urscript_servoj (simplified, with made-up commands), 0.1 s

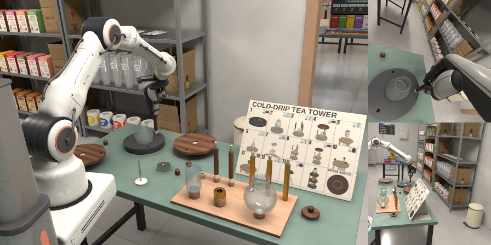R joints 12 44 77 32 48 -95, 790 -36 149, 3 -1 -100, 77 64 1, 6, tips 21 52 176, 34 77 178, 9 81 178, -14 61 79, -31 60 72. Torso joints 474. Camera -640 -561 731, 89 24 -39, 23 -97 -5
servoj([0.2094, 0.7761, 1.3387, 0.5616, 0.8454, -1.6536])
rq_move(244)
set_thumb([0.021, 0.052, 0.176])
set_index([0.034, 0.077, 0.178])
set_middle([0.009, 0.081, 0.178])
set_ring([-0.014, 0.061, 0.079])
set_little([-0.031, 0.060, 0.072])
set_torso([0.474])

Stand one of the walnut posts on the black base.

servoj([0.2083, 0.7829, 1.3411, 0.5731, 0.8363, -1.6611])
rq_move(255)
set_thumb([0.021, 0.065, 0.172])
set_index([0.033, 0.070, 0.175])
set_middle([0.008, 0.073, 0.175])
set_little([-0.031, 0.059, 0.072])
